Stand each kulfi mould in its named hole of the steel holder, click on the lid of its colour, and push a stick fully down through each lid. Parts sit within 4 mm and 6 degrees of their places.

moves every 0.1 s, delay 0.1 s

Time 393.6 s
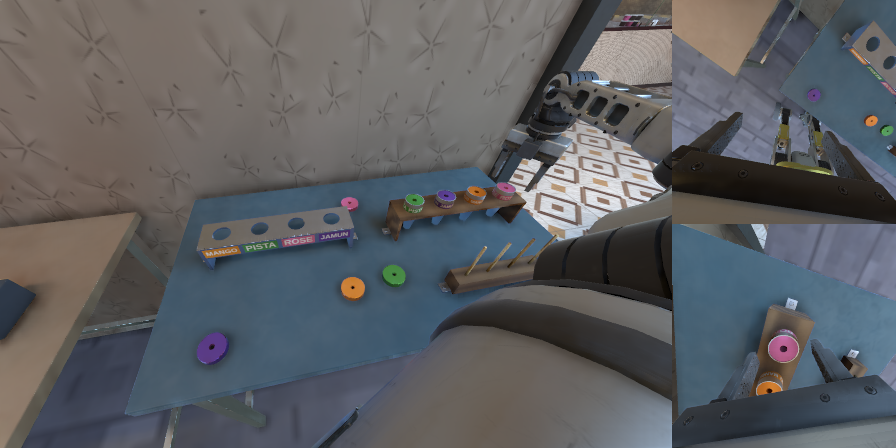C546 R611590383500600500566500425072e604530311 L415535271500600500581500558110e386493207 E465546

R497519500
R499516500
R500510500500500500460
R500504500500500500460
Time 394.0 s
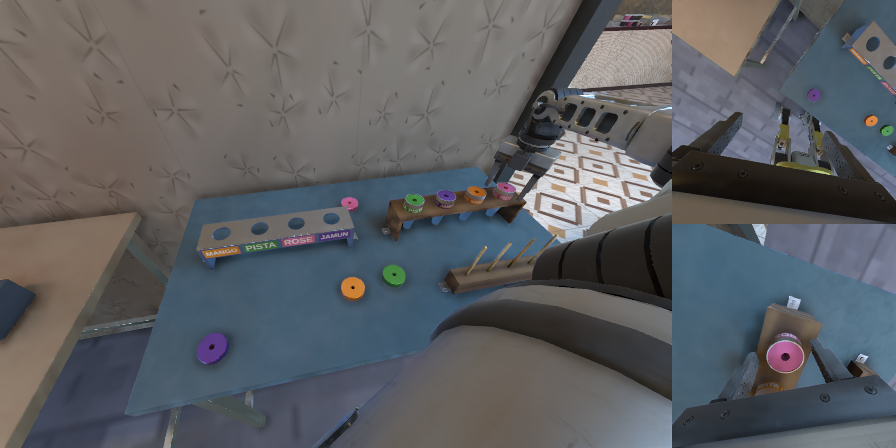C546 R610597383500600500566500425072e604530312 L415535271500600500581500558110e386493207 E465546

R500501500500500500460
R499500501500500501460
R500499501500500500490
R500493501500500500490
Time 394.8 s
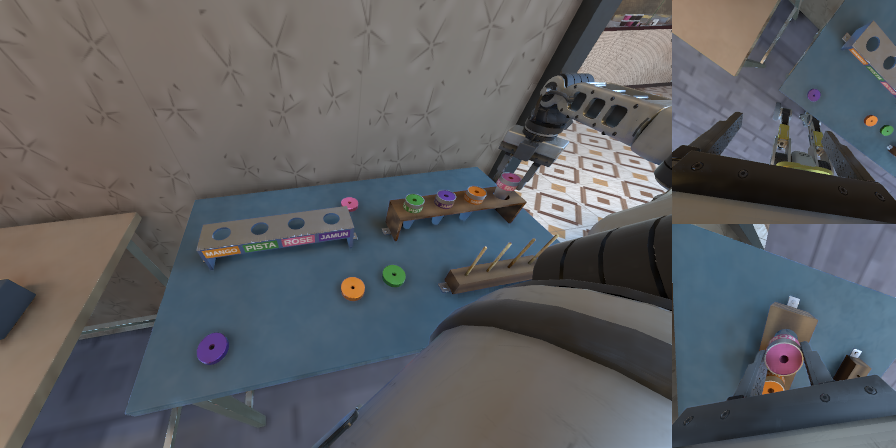C546 R610588383500600501566500425045e605530311 L415535271500600500581500558110e386493207 E465546

R494461499
R482469497
R469476494
R455483491
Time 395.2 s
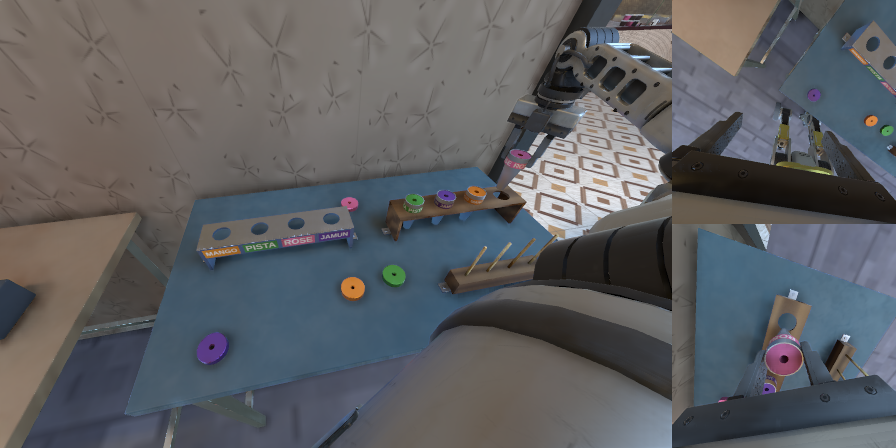C546 R605573382500600501566500425045e605530310 L415535271500600500581500558110e386493207 E465546

R445489489
R440494488499500501500
R438498487
R438499487
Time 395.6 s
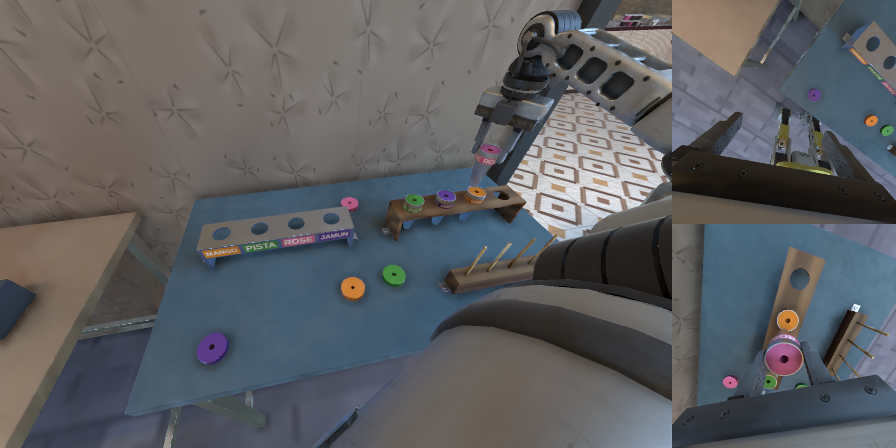C546 R581568377501600500566500425045e605529310 L415535271500600500581500558110e386493207 E465546

R438499488
R437499488
R437499488
R438499488
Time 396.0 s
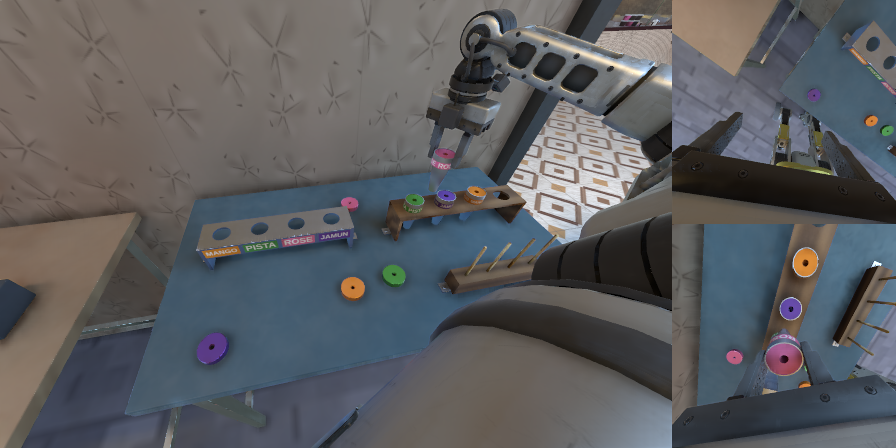C546 R554567371501600500566500425045e601526316 L415535271500600500581500558110e386493207 E465546

R438499488e474483524
R438499488e470481525
R439498488e465481525
R439500488
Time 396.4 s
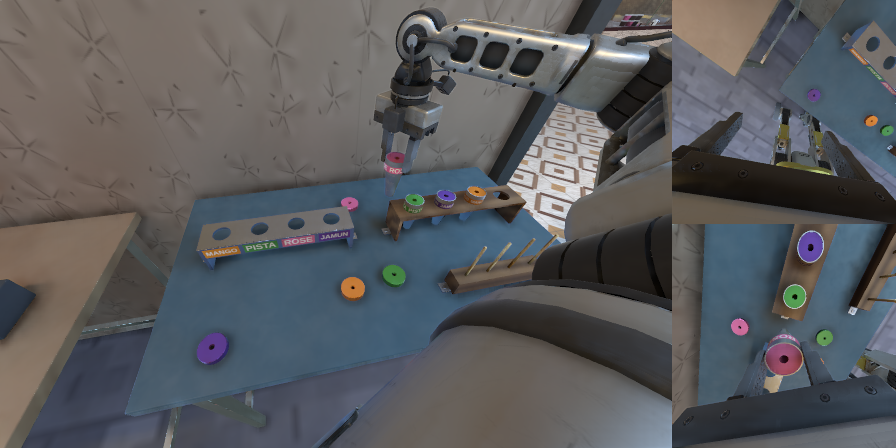C546 R527567366500600500566500425045e590519326 L415535271500600500581500558110e386493207 E465546

R439499488
R438499488
R439500488
R442505489e450491514
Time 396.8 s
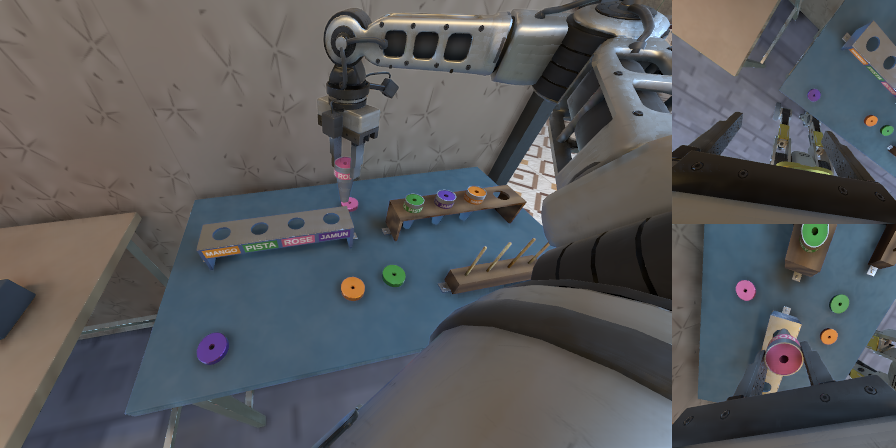C546 R500567360500600500566500425045e571513336 L415535271500600500581500558110e386493207 E465546

R448510490e454495510
R461514492e465499506
R475517495
R488516498
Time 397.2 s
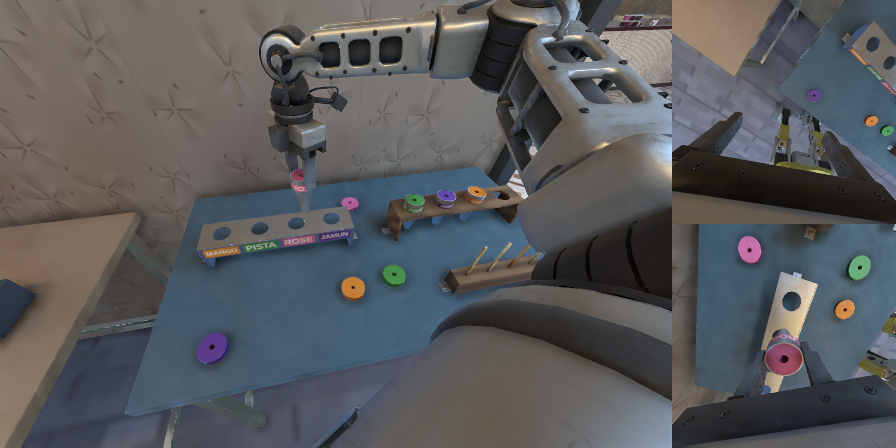C546 R480572356500600500566500425045e552510341 L415535271500600500581500558110e386493207 E465546

R496512500
R499506500
hold
hold
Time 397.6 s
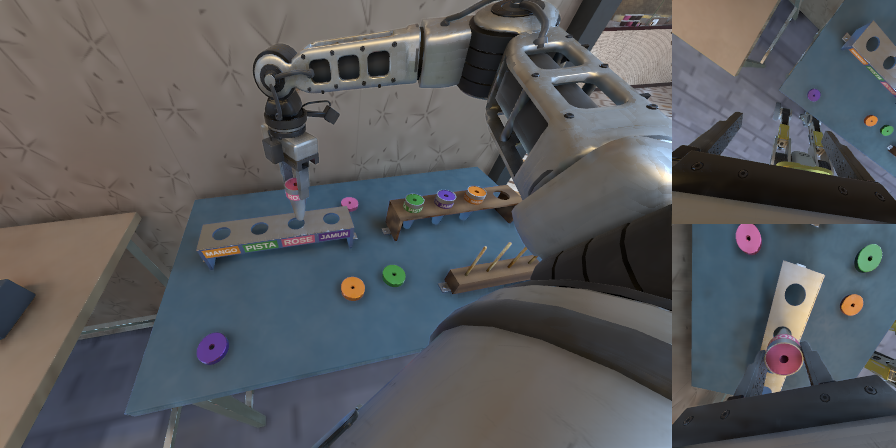C546 R478576355500600500566500425045e548512341 L415535271500600500581500558110e386493207 E465546

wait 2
R495505499
R490512498
R492526498
R497537499
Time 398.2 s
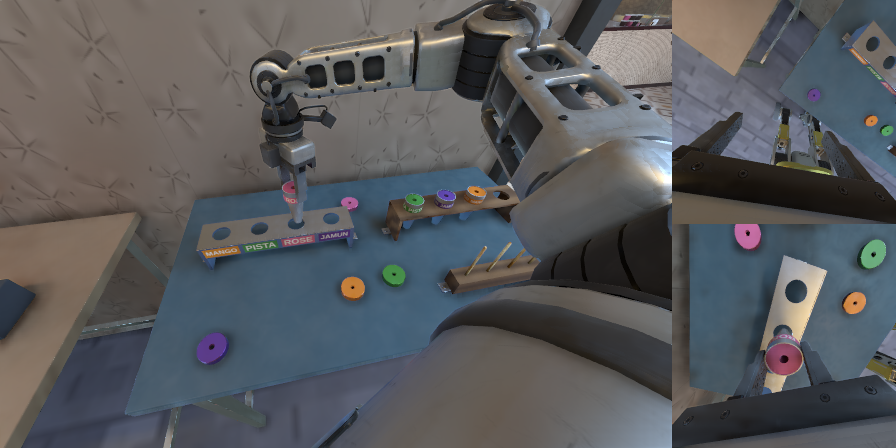C546 R476579355500600500566500425045e546513342 L415535271500600500581500558110e386493207 E465546

R499538500
R500533500
R500524500
R500515500
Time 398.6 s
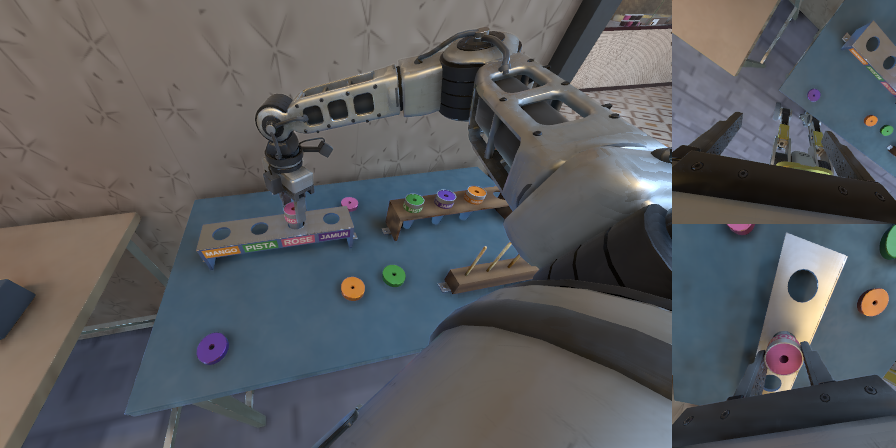C546 R475594355500600500566500425045e543520343 L415535271500600500581500558110e386493207 E465546

R500506500
R500501500
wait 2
R500501500500500500525
hold
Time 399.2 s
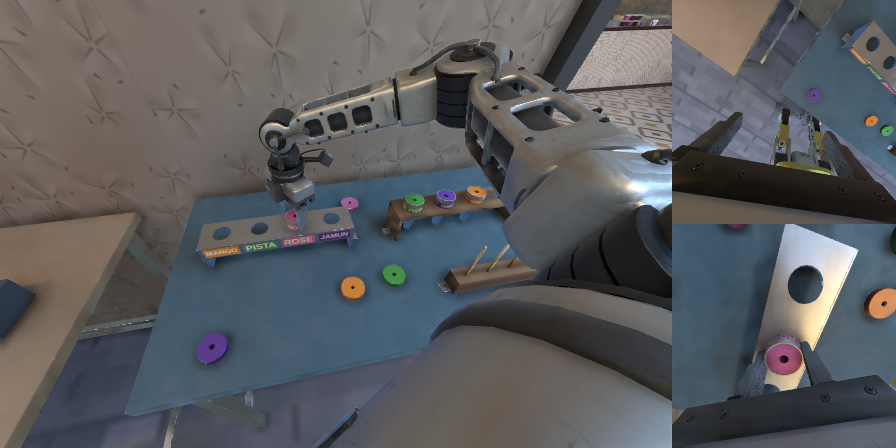C546 R475598355500600500566500425045e543522343 L415535271500600500581500558110e386493207 E465546

hold
hold
R500496500
R501490500
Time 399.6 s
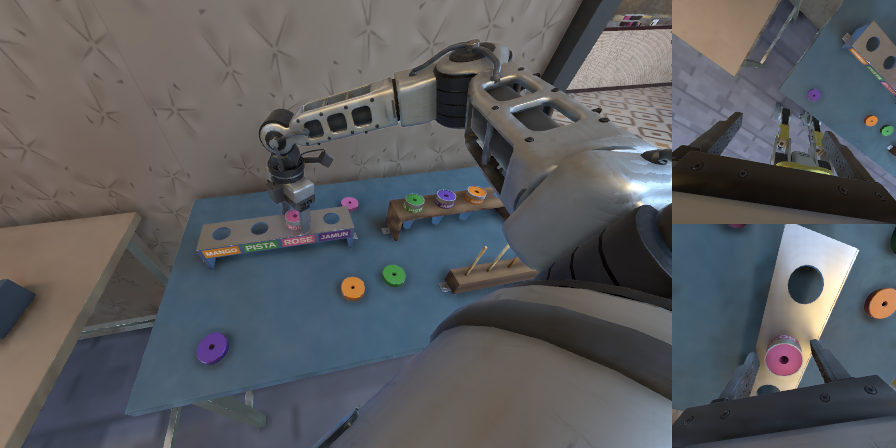C546 R475598355500600500566500425070e543522343 L415535271500600500581500558110e386493207 E465546

R506482501
R514475503
R525476505
R536481508e533489495
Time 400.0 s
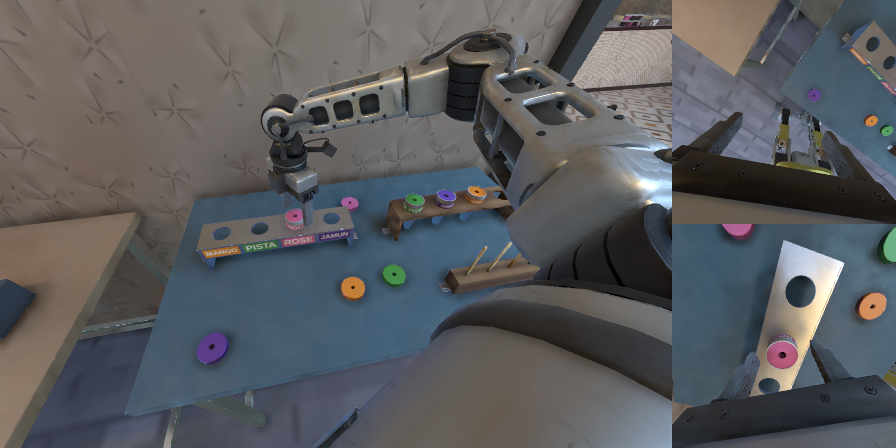C546 R479590356500600500566500425070e550518342 L415535271500600500581500558110e386493207 E465546

R546488510
R554495511
R558500511
R559503511
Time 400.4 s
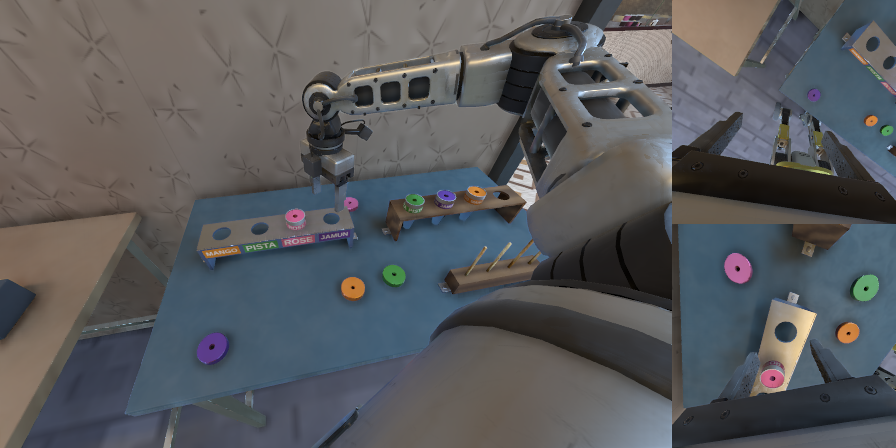C546 R497585359499600500566500425070e565517339 L415535271500600500581500558110e386493207 E465546

R559504512
R559504512
R557504512
R554504511
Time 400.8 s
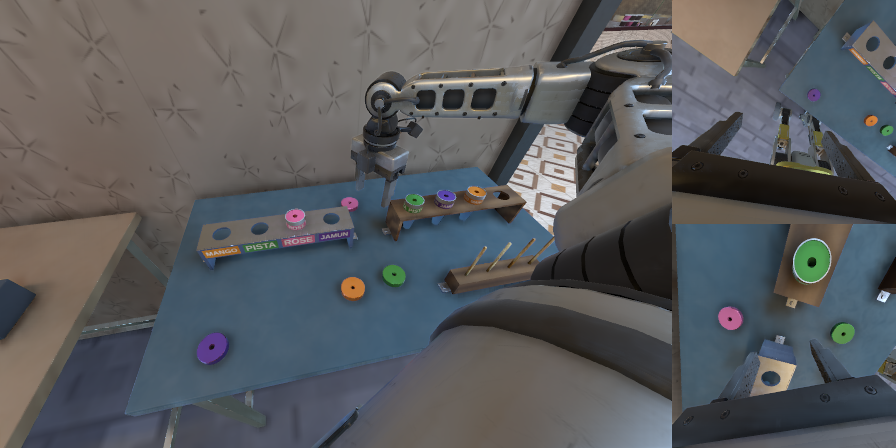C546 R523587365499600500566500425070e586522330 L415535271500600500581500558110e386493207 E465546

R546504509
R535503507
R525502506
R516501504
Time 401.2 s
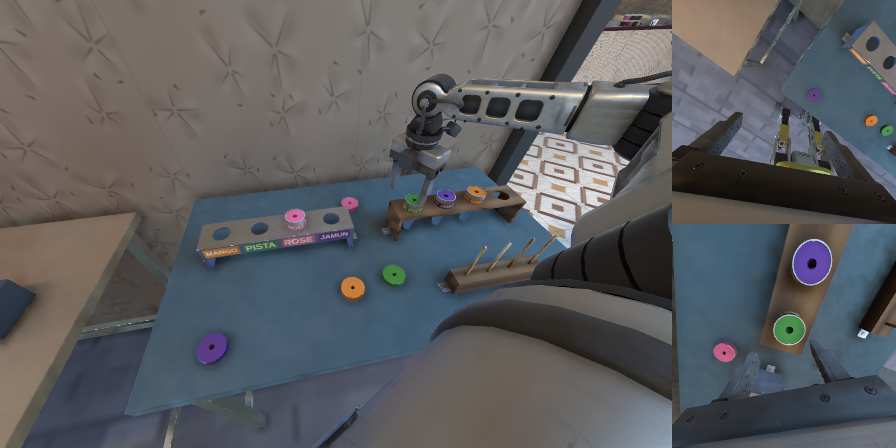C546 R543588369499600500567500425070e596526321 L415535271500600500581500558110e386493207 E465546

R509501502
hold
R501500500
hold
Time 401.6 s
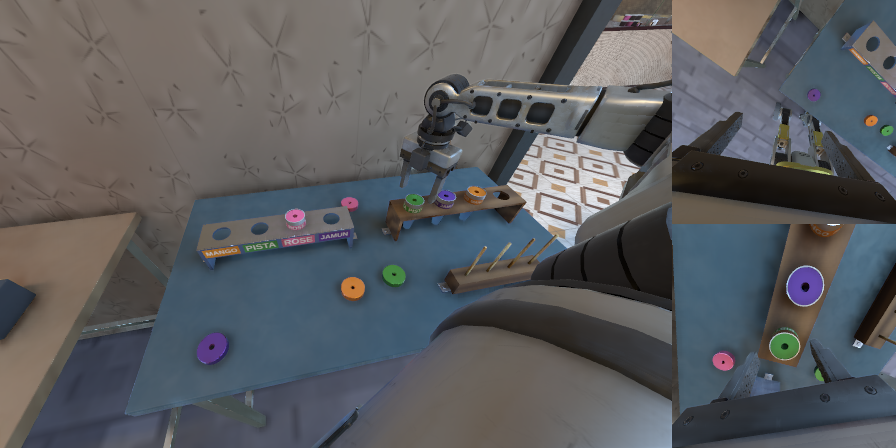C546 R548589370500600500567500425070e598526319 L415535271500600500581500558110e386493207 E465546

hold
hold
R499505499
R499511499
R500517499
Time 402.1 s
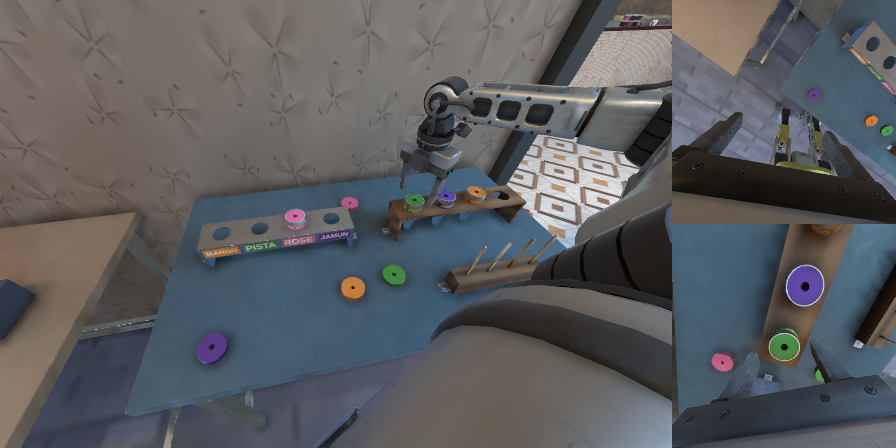C546 R548590370500600500566500425070e598526319 L415535271500600500581500558110e386493207 E465546

R500519500
R500516500
R500510500500500500460
R500505500500500500460
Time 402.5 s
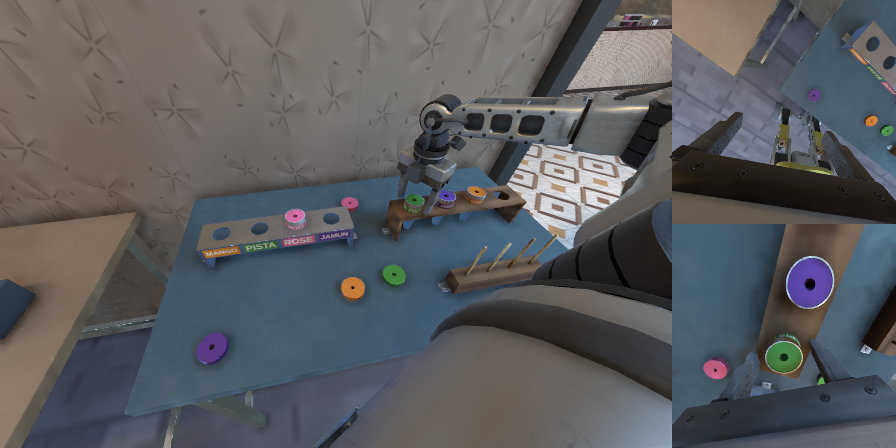C546 R548597369500600500566500425070e598527319 L415535271500600500581500558110e386493207 E465546

R500501500500500500460
R500500500500500500460
R500499500500500500490
R500493500500500500490
R500483500500500500490
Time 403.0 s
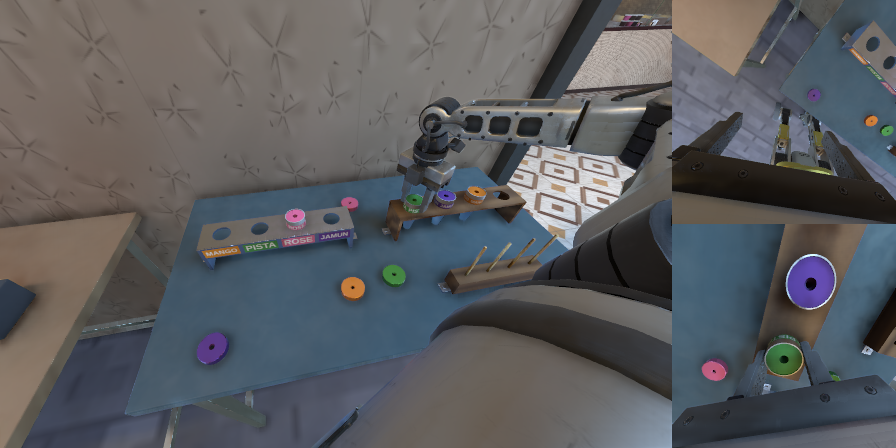C546 R548598369500600500566500425045e597527320 L415535271500600500581500558110e386493207 E465546

R499470500
R499461500
R499461500
R496467499500500500500
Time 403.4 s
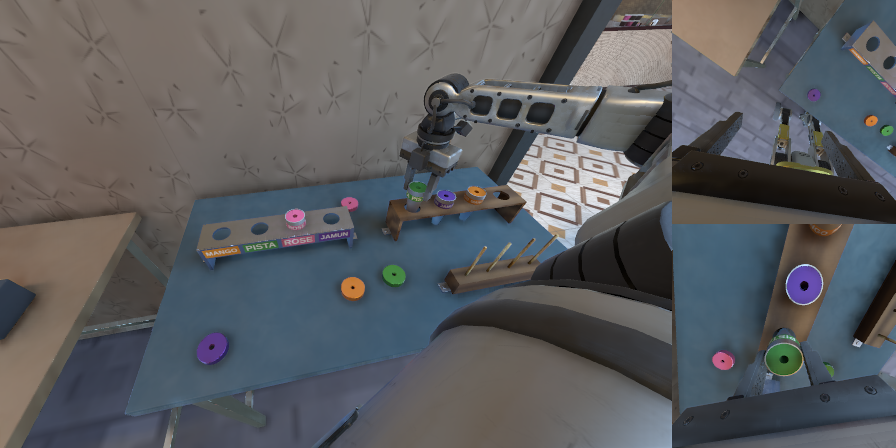C546 R548586370500600500566500425045e598526319 L415535271500600500581500558110e386493207 E465546

R484476497
R469482494e486489513
R454487491e477483520
R444490490e471484524
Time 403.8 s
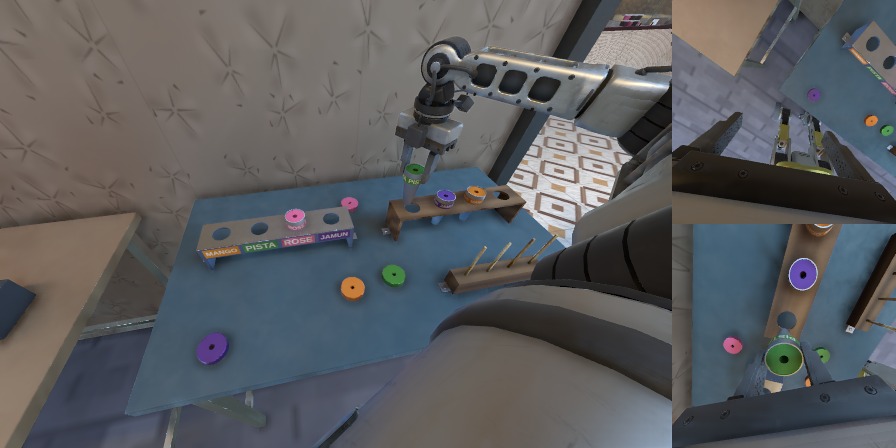C546 R540575368500600500566500425045e595524321 L415536271500600500581500558110e386493207 E465546

R440492489e465484525
R439494488
R440494488
R440495488
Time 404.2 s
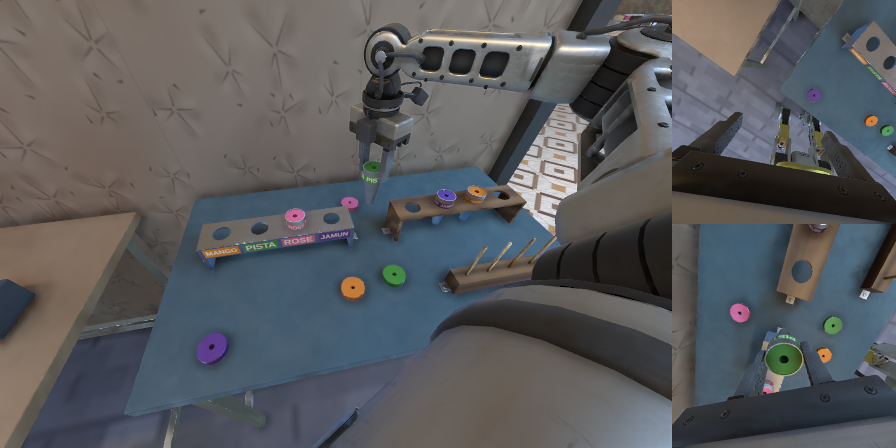C546 R515571363500600500566500425045e580516332 L415535271500600500581500558110e386493207 E465546

R440495488
R440495488
R440496488e446489509
R440497488
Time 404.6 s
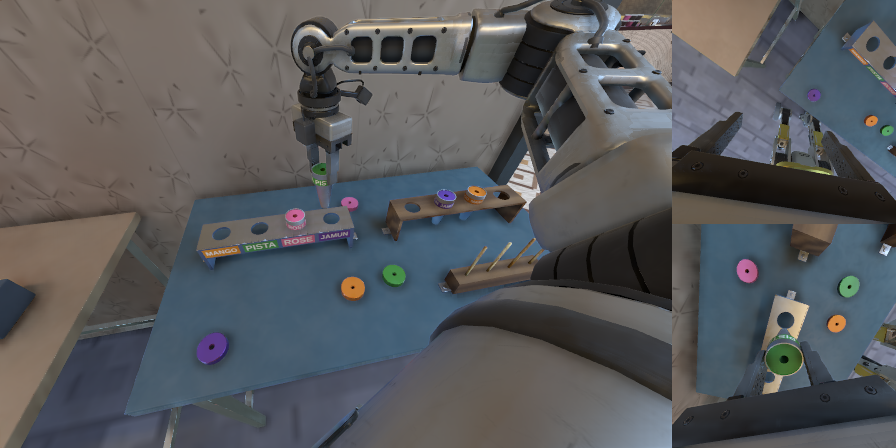C546 R489569358500600500566500425045e558512340 L415535271500600500581500558110e386493207 E465546

R443501489
R449507490
R461512493
R474516495
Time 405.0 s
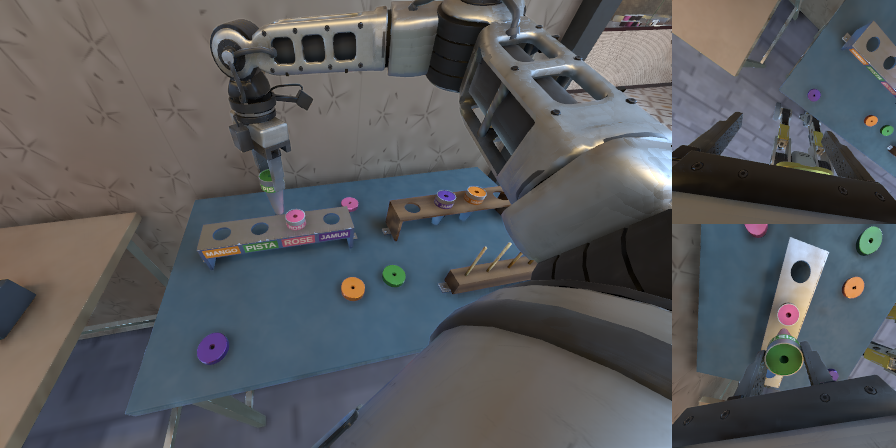C546 R464570352500600500566500425045e535510341 L415535271500600500581500558110e386493207 E465546

R487515498
R496511499
R499506500
R500502500
